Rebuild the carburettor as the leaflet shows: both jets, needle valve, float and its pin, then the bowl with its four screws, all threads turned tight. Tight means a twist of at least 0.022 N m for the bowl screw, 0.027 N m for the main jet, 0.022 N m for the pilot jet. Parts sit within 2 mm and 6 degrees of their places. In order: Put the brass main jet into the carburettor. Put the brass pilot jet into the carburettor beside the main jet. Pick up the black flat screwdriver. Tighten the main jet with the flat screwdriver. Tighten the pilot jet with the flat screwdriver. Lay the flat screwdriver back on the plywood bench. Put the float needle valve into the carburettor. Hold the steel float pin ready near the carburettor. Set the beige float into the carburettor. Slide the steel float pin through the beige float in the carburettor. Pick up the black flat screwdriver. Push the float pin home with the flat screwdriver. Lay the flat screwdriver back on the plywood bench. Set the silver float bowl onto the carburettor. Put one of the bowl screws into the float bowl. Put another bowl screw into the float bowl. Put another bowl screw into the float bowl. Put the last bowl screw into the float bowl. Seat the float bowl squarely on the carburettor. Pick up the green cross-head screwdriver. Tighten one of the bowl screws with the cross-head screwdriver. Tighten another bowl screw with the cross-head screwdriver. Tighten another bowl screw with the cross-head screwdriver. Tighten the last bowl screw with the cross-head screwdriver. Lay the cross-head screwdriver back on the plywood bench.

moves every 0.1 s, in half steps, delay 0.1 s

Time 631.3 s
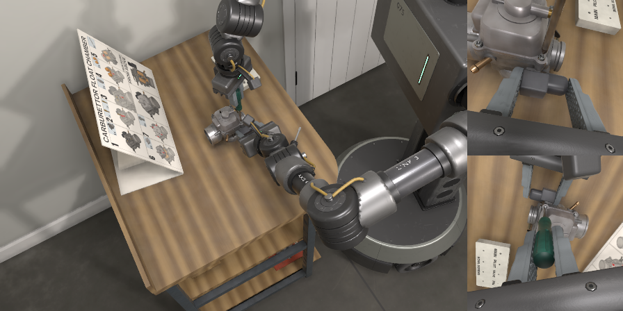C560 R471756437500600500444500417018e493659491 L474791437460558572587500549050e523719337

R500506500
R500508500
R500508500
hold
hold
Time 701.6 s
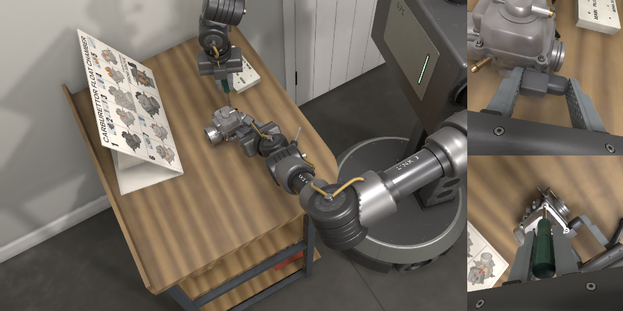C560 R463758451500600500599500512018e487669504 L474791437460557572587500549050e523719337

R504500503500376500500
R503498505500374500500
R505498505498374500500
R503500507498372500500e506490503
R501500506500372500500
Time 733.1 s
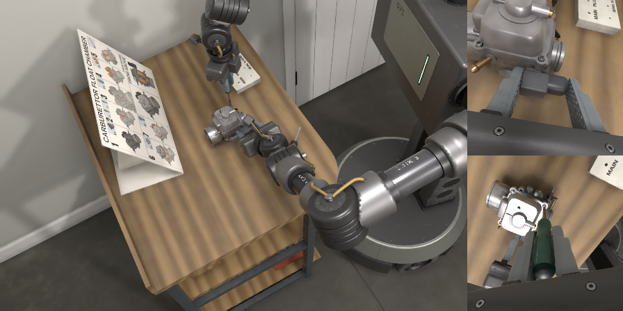C560 R464758451500600500518500598018e489663503 L474791437460557572587500549050e523719336

R501498506500374500500
R499498506500372500500e499502506
R497498506500370500500
R495500505500374500500e497506508
R495500503500374500500
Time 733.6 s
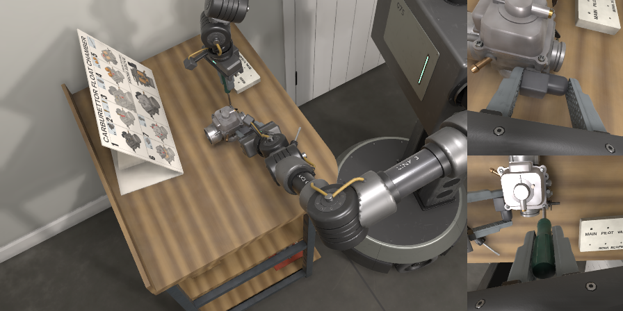C560 R464758453500600500429500571018e490663504 L474791437460557572587500549050e523719336

R496500501498374500500e495508505
R496500501500374500500
R496500499500372500500e500502500
R494500499500380500500
R496498497500422500500e498504502
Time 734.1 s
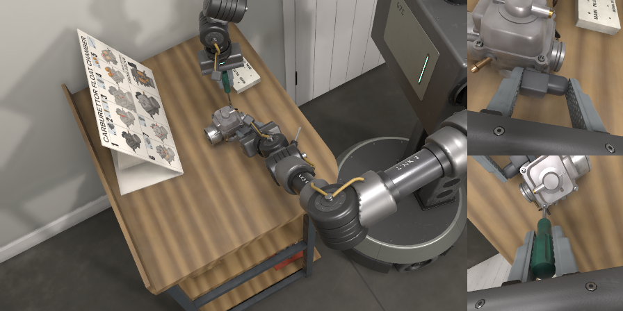C560 R463758453500600500407500463018e490663504 L474791437460557572587500549050e523719336

R498498500500466500500
hold
R500502502e495510505
R500502500500500500500
R500504500
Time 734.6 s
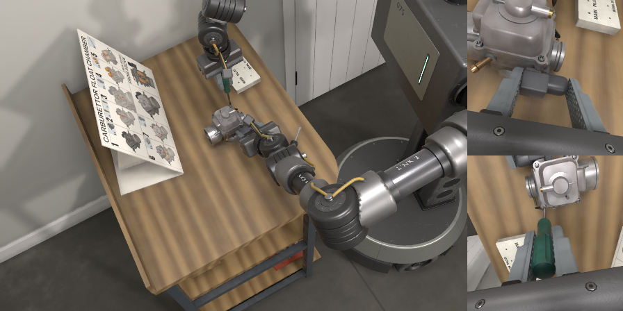C560 R462758453500600500414500450018e489665505 L474791437460557572587500549050e523719336

R502506500
R502508500
R500506500
hold
hold
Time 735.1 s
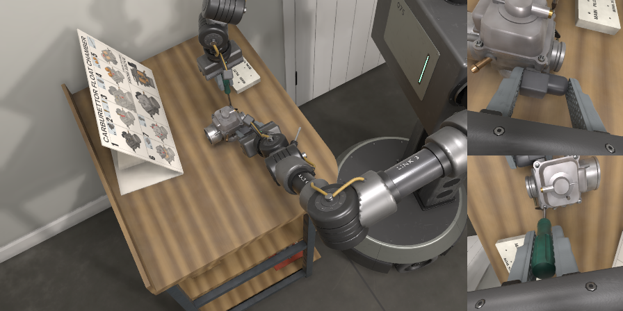C560 R462759453500600500414500450018e488665505 L474791437460557572587500549050e523719336

R500498500
R500492500
hold
hold
hold
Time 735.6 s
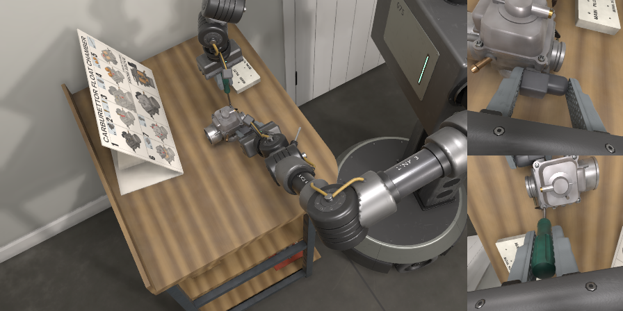C560 R462758453500600500414500450018e489665505 L474791437460557572587500549050e523719336

hold
R500502500
hold
R500506500
R500508498
hold
R500502500
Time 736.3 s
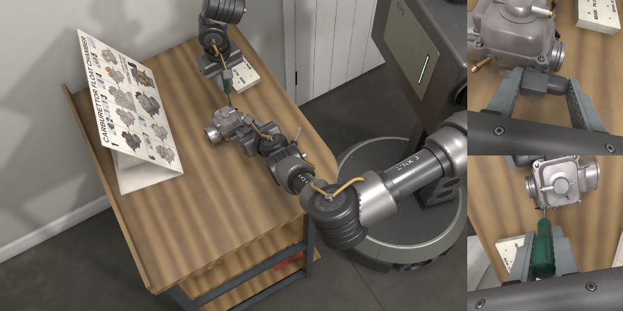C560 R462760453500600500414500450018e488666504 L474791437460557572587500549050e523719336

hold
hold
R504502501500546500500
R506504501500594500500
R506504501500624500500
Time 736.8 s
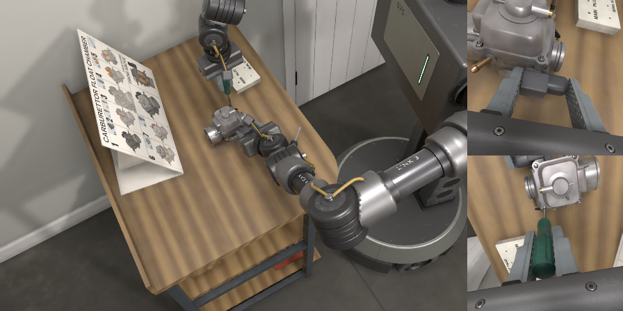C560 R463760453500600500406500466018e487667506 L474791437460557572587500549050e523719336

R506504499498628498500
R506504499498628498500e490522508
R507504497500630500500
R507504495500626500500e496510499
R505504495500628498500e498506498
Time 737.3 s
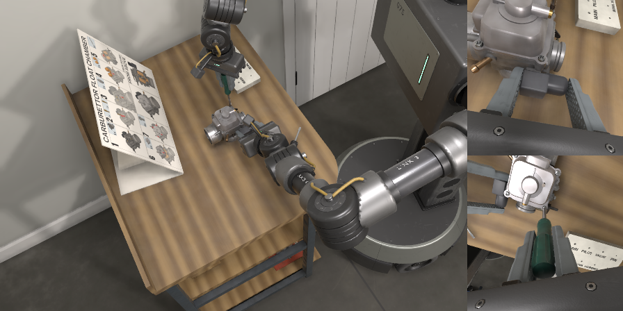C560 R464760453500600500418500557018e486671507 L474791437460557572587500549050e523719336

R503504494498626498500
R503504494498628498500e501498496
R501504494498630500500
R501504494498630500500e501498494
R499502494500626498500e499504494
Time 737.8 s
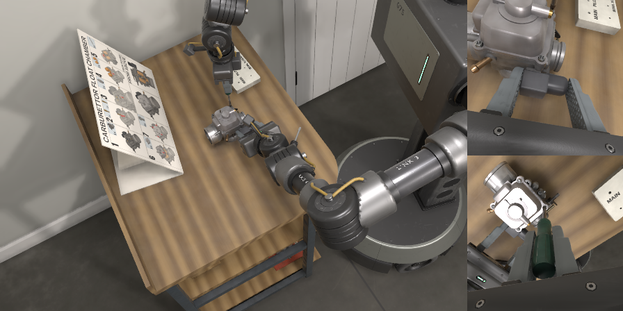C560 R464760452500600500511500599018e486672506 L474791437460557572587500549050e523719336

R497502495498626498500e497506493
R497502495500626498500e499502494
R496502497500628500500
R496502497500626500500e501498496
R494502499498628500500e498502500
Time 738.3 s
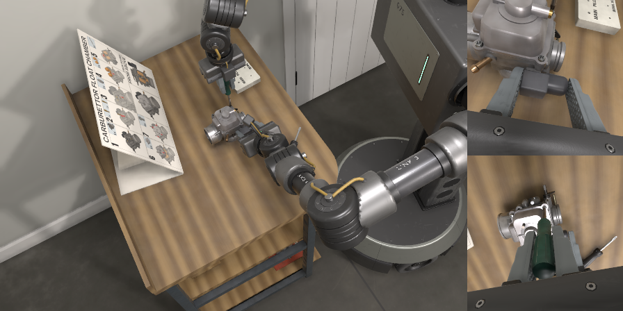C560 R464760450500600500592500538018e485672505 L474791437460557572587500548050e523719336

R494502501498628500500e500500500
R496502501498628500500e498506502
R496502501500628500500
R497502504500620498500e500500502
R498502502498580498500
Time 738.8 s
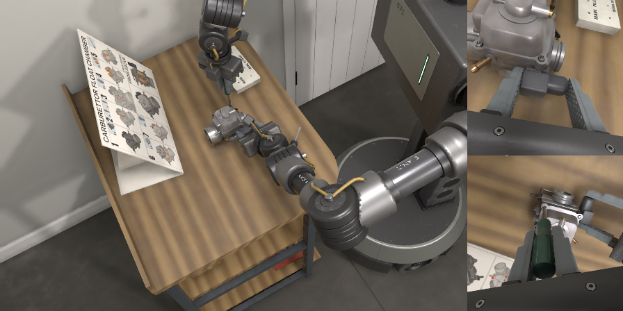C560 R462760451500600501570501429018e485673505 L474791437460557572587500548050e523719336

R500502502498534500500
hold
hold
R500496498
R500490498
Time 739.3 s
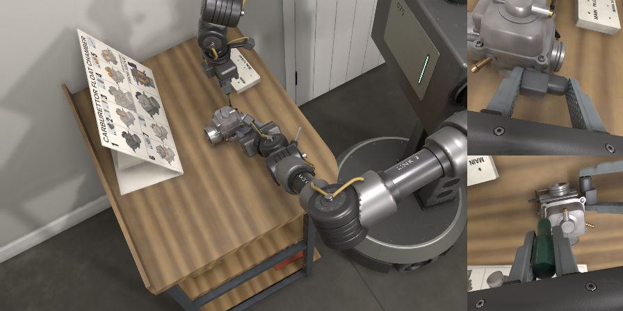C560 R462760451500600500551500414018e485672505 L474791437460557572587500548050e523719336

R500488500
R500492500500492500500e504488499
R502496500500452500500e507482493
R503498496500408500500
R503498496500382500500
